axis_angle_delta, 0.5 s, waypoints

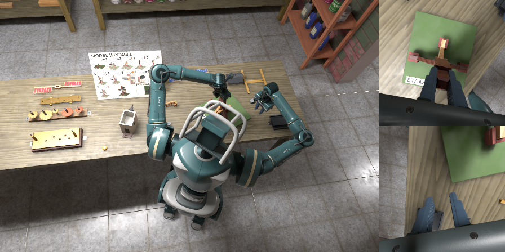R 484 -236 168, 0 0 -100, 65 76 -1, 28. L 455 -12 233, 25 -22 -94, -64 -76 0, 17. Base. Camera -432 19 1472, 46 7 -88, 28 -96 7

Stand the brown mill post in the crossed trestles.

right position: 0.1 0.0 0.0; rotation: 0.81 0.32 0.50 0.6
left position: 1.3 -1.1 -0.7; rotation: 0.66 0.75 0.00 9.2; gripper: 0.0
base: 0.0 0.0 0.0
